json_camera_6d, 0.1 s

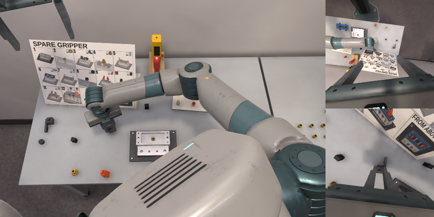R -226 82 1091, -1 44 90, 91 -37 19, 23. L -309 -181 662, -1 45 90, -96 25 -13, 128. Base. Camera 1053, 1 -44 -90
{"right": {"position": [-0.226, 0.082, 1.091], "rotation": [-0.418, -0.816, 0.398, 0.908, -0.371, 0.194], "gripper": 0.023}, "left": {"position": [-0.309, -0.181, 0.662], "rotation": [0.283, 0.859, -0.426, -0.959, 0.250, -0.133], "gripper": 0.128}, "base": [0.000, 0.000, 0.000]}

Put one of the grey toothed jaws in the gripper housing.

{"right": {"position": [-0.207, 0.072, 1.059], "rotation": [-0.561, -0.744, 0.363, 0.828, -0.499, 0.257], "gripper": 0.015}, "left": {"position": [-0.328, -0.160, 0.703], "rotation": [0.124, 0.888, -0.443, -0.992, 0.108, -0.061], "gripper": 0.128}, "base": [0.000, 0.000, 0.000]}
